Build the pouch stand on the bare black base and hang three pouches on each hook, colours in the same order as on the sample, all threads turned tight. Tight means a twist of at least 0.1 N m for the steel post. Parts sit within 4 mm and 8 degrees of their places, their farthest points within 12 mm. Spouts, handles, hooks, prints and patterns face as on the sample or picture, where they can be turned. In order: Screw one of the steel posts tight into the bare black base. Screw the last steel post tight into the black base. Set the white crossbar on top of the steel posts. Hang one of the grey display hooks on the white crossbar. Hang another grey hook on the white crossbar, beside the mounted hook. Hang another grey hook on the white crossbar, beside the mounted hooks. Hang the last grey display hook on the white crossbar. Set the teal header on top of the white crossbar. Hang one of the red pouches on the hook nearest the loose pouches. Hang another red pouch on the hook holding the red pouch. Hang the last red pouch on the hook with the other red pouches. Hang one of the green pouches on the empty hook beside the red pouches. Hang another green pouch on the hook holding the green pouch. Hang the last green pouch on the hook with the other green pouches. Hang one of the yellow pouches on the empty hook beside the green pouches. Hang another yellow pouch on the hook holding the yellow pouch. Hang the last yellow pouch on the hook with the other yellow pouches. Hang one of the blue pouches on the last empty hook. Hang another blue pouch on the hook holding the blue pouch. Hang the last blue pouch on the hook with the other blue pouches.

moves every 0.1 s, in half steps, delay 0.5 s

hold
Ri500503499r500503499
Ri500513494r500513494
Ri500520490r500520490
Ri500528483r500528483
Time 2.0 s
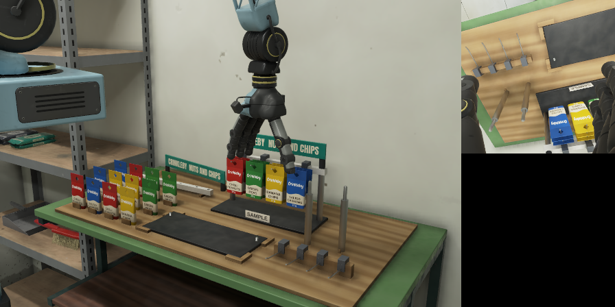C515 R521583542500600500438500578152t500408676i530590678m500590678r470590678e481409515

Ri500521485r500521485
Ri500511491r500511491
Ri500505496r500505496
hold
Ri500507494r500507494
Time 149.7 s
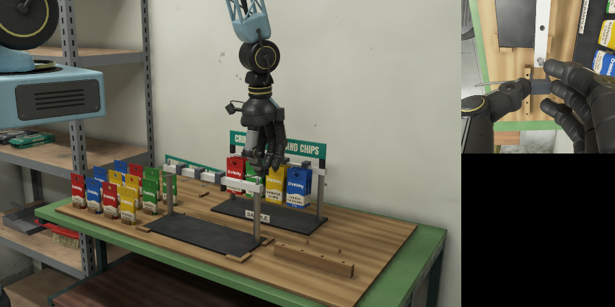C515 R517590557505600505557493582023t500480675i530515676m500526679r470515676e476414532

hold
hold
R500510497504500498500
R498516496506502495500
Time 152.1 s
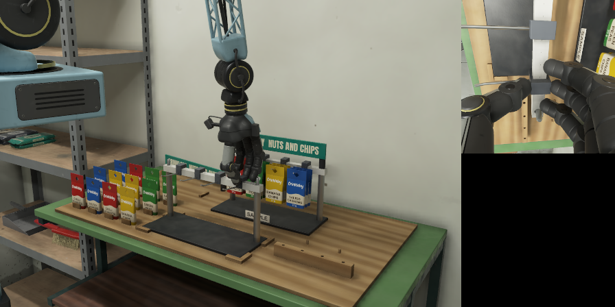C515 R508602565507599509558489581023t500480675i530515676m500525679r470514676e478422538

hold
Rt500505498m500491497
Rt500501500m500498500
Rt500499500i500501500m500501500
Rr500501500
Rt500499500i500502500m500501500r500502500
Rt500499500i500502500r500503500
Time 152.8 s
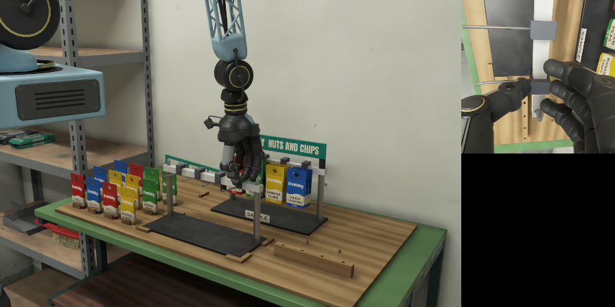C515 R507601565507599509558489581025t500478676i530515676m500526679r470514676e478422538

Rt500496499i500505500m500504499r500505500
Rt500491500i500510501m500506499r500511501
Rt500490500i500512501m500507499r500513501
Ri500510501m500504499
Ri500506501m500501500r500506501
Rm500498500
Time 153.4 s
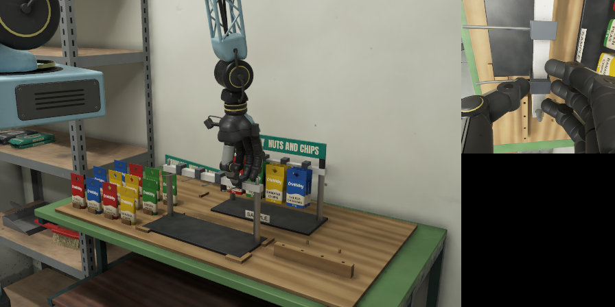C515 R507601565507599509558489581028t500476676i530518676m500528679r470517676e478422538

hold
hold
hold
hold
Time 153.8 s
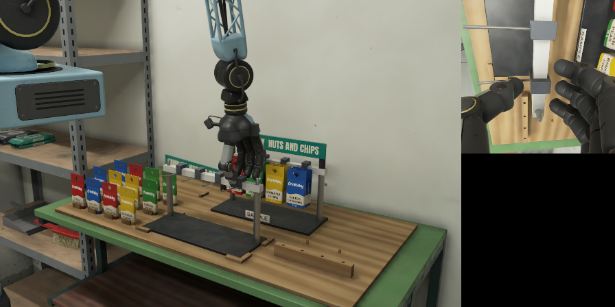C515 R507601565507599509558489581043t500467676i530530677m500534678r470530677e478422538

R498474503
R491452513t500502500i500499500m500498500r500498500
R474458540501502498500t500505500i500496500m500495500r500495500
R457478567
R448490586500504500500t500505500i500496500m500495500r500495500
R447490592t500505500i500496500m500495500r500496500
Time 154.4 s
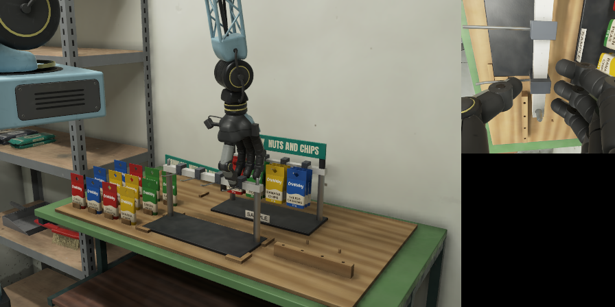C515 R507600565507599509558489581042t500467676i530530678m500532678r470531678e477420538

R445490591500502500500i500496500
R447492592500504500500t500502500i500500501m500499500r500499500
R451498596t500505498i500498499m500498499r500497499
R459504599500502500500t500501500i500499500m500499500r500499500
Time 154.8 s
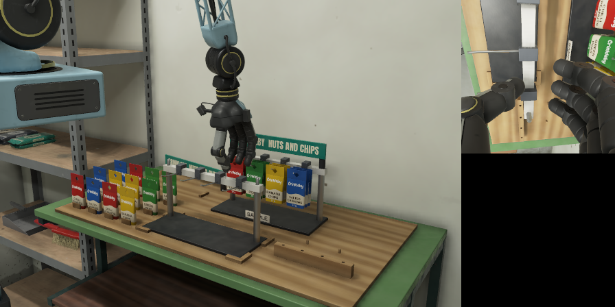C515 R499593578507599509559488580033t500471676i530527678m500527678r470526678e464416545

R465512598500504500500t500503499i500498500m500498500r500498500
R469518598501504498500t500506498i500497499m500497499r500497499
R474524599501502498500t500499500i500500501m500500501r500501500e443552555
R478526600501502498500t500498501
